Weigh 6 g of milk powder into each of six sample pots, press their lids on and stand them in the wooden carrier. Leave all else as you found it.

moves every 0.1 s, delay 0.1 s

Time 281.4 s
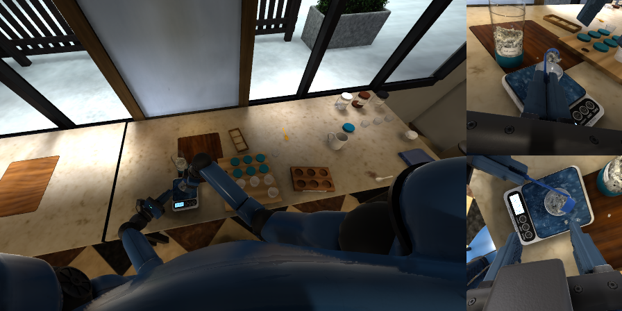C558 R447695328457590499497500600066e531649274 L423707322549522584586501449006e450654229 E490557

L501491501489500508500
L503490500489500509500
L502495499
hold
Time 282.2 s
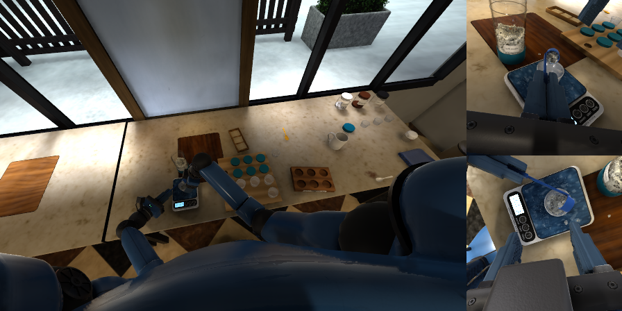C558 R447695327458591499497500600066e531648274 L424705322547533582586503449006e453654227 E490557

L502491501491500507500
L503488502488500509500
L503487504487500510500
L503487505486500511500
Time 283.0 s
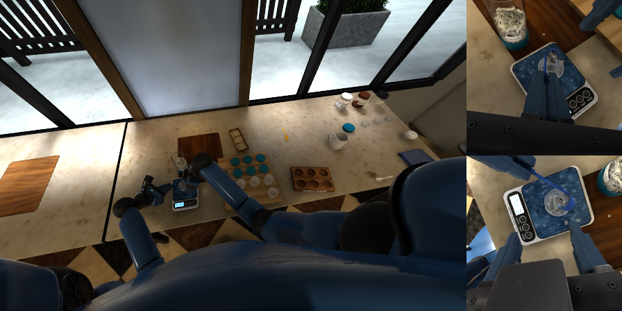C558 R447695328458591499497500600066e531649274 L426696326532571562585507448006e454654224 E490557

L496467520494501504500
L492460525495500503500
L491459529495500504500
L492465535493500505500
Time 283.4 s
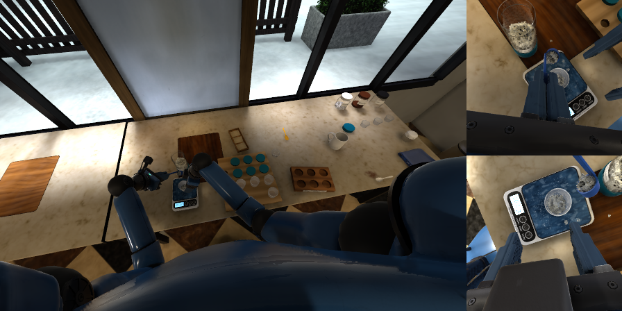C558 R447695328457591499497500600066e531649274 L424683333528579555584508447006e447654234 E490557

L493474540491500507500
L494484545488500509500
L495493547486500511500
L498501540487500511500
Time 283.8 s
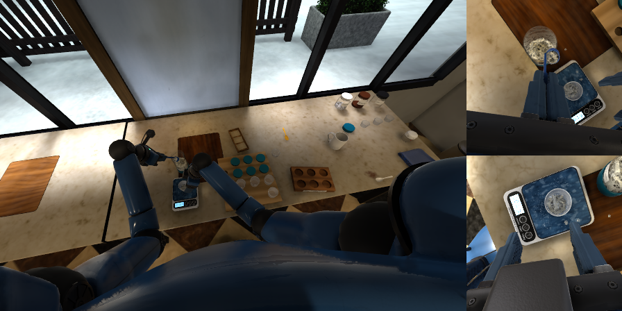C558 R447695328458591499497500600066e531649274 L420671351519588543583509445006e438650257 E490557

L501507529487500511500
L504514517487500511500
L506518510486500511500
L507522508486500511500
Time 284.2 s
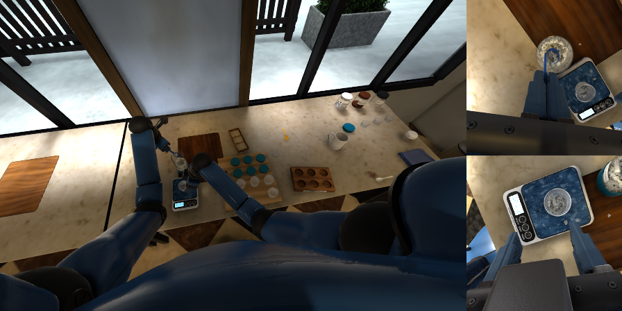C558 R447695327458591499497500600066e531648274 L420676365502598520582510443006e437641277 E490557

L507524509487500511500
L506530507490500512500
L505534505494500512500
L503531502497500509500
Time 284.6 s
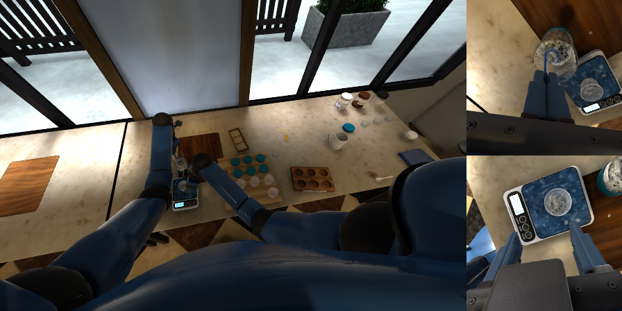C558 R447695327458591499497500600066e531648274 L423688368485599502580514441006e441634287 E490557

L501525500499500505500
L500521499500500500500
L500517499500500497500
L503507499499500494500
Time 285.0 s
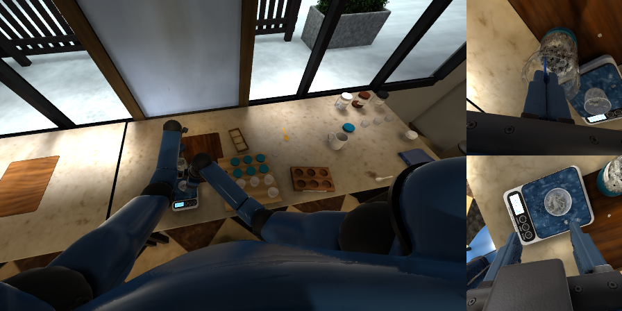C558 R447695328457591499497500600066e531649274 L423698369479598500579517441006e443632290 E490557

L506496499498500491500
L506486499498500491500
L503480499499500493500
L496477498503500495500
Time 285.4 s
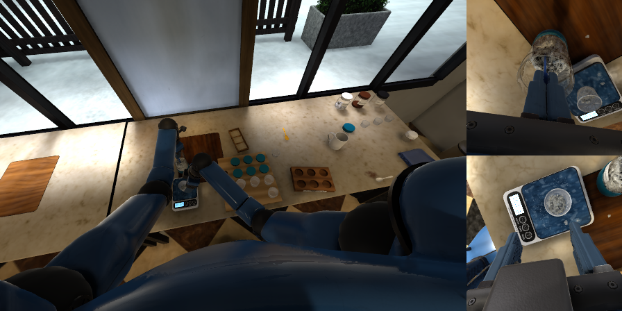C558 R447695327458591499497500600066e531648274 L425696368491600498580506440006e441631290 E490557

L491476497506500497500
L490481494510499497500
L491487492513499496500
L491491491515500493500
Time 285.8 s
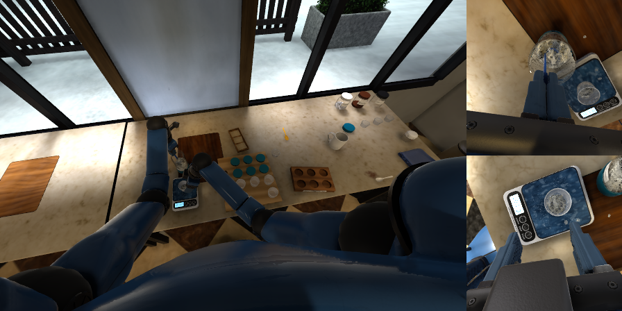C558 R447695327457591499497500600066e531649274 L422687367495600507581508442006e439636285 E490557

L492493491515500490500
L493495491515500488500
L493495491514500489500
L494494492512500490500
